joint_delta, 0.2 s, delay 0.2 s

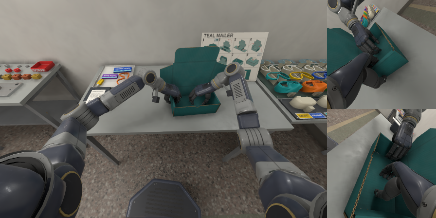R joints 18 60 -29 51 65 -100 -77, 582 -140 17, 1 1 -100, -3 100 1, 46, tips 15 17 124, 20 78 125, 4 78 125, -12 77 122, -28 80 109. L joints 26 67 -72 76 79 -62 -39, 564 12 25, 17 -3 -98, -22 97 -7, 18, tips 15 -33 123, 21 -66 125, 4 -67 125, -12 -67 121, -27 -63 110. Torso joints 412. Base. Head 7 51. Camera 105 11 518, 63 7 -77, 11 -99 0

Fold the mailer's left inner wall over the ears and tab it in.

R501491493488490506487512t499486500i502497500m500499500l500499500 L506485506497509510484482t503476490i500517494m500508498r500502500l500502500 T499 B500500500
